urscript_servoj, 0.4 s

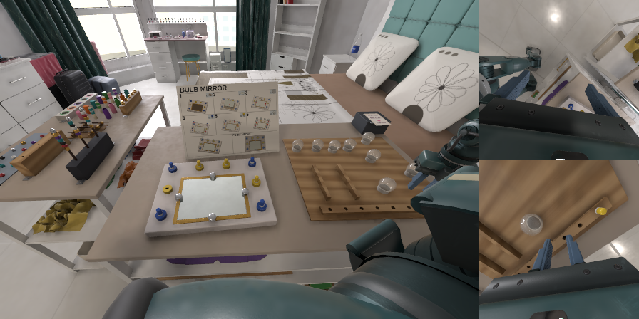R joints 96 117 -105 85 -92 76 23, 180 -692 893, 5 -4 -100, -81 -59 -2, 28. L joints 134 80 -111 128 110 -103 144, 311 322 1085, 1 0 -100, 100 7 1, 110. Torso joints 397. Base. Head -26 42. Camera 104 -37 1331, 67 -33 -67, -44 -90 0
servoj([1.6680, 2.0393, -1.8334, 1.4844, -1.6062, 1.3306, 0.3947]) # right
rq_move(189) # right
servoj([2.3458, 1.3945, -1.9337, 2.2404, 1.9239, -1.7969, 2.5054]) # left
rq_move(0) # left
set_torso([0.397])
set_base([0.000, 0.000, 0.0000])
set_head([-0.4555, 0.7331])

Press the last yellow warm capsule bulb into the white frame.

servoj([1.7043, 1.9740, -1.8831, 1.0904, -1.5161, 1.3542, 0.0427]) # right
servoj([2.3517, 1.3899, -1.9286, 2.2344, 1.9326, -1.8036, 2.5059]) # left
set_torso([0.394])
set_base([0.000, 0.000, -0.0001])
